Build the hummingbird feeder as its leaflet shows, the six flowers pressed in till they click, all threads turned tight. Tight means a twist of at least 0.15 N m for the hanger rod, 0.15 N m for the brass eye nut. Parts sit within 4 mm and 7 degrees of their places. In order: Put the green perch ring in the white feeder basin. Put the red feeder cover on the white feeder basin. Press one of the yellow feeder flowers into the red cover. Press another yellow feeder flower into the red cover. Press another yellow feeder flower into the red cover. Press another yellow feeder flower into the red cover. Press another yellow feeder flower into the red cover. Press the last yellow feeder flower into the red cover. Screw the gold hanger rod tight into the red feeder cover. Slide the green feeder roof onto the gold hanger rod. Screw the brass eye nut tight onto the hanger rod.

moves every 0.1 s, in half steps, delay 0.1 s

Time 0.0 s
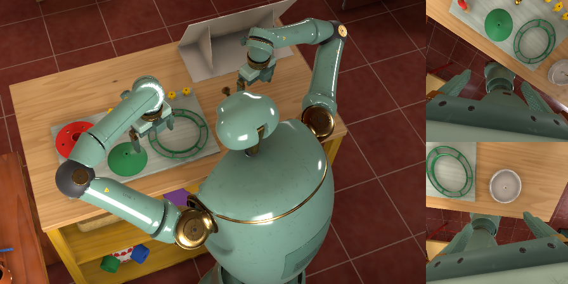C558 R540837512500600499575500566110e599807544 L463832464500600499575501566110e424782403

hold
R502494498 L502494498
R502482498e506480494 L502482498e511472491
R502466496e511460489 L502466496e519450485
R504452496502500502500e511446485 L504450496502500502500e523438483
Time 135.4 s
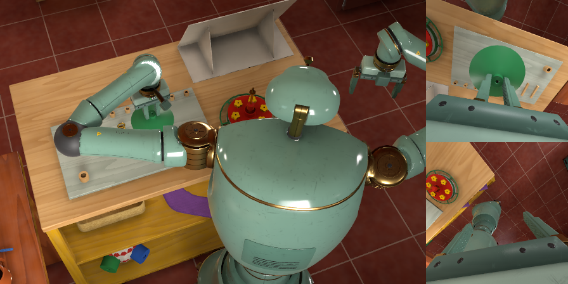C558 R621807486500600499599499486110e681774453 L464846497498600500409499458025e416793443

L606498538e527526630
L606498540e537520626
L604498540
L604500538
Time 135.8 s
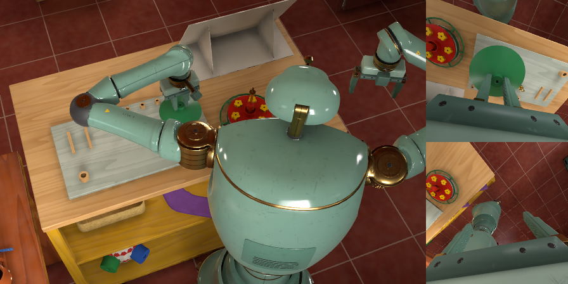C558 R621807486500600499599499486110e681774453 L486846505498600500409498459025e424797470

L606498538
L606498538
L602500538
L594502535
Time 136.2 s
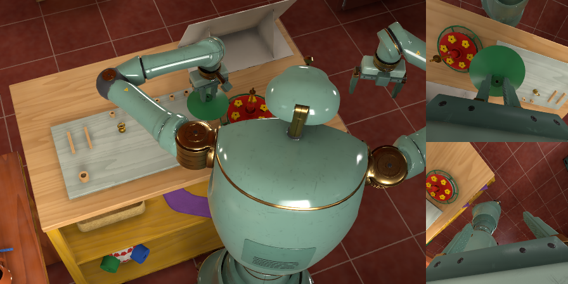C558 R621807486500600500599499486110e681774453 L508846514498600500409498459025e440799492

L571508528
L547510519
L522508509
hold
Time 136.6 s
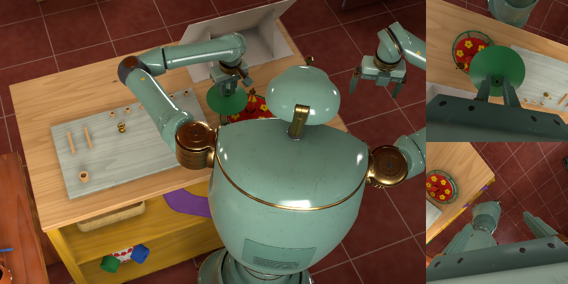C558 R621807486500600499599500486110e681774453 L519847518498600500409498459025e450800499

hold
hold
L516500509
L535502520
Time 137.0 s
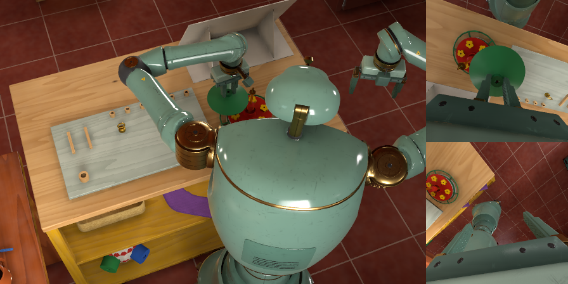C558 R621807486500600499599500486110e681774453 L520848519498600500409499459025e451800500

L554502531
L564502538
L568502542
L566504540
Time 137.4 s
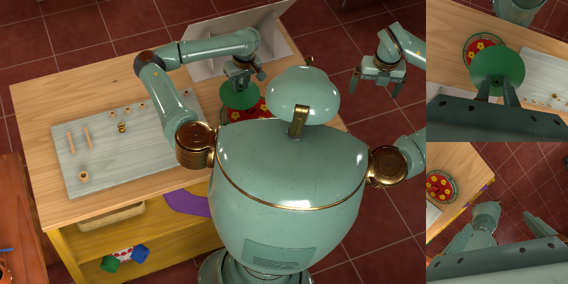C558 R621807486500600499599500486110e681774453 L532848526498600500409498459025e464800507

L550512531
L533522520
L516524509
L506520502
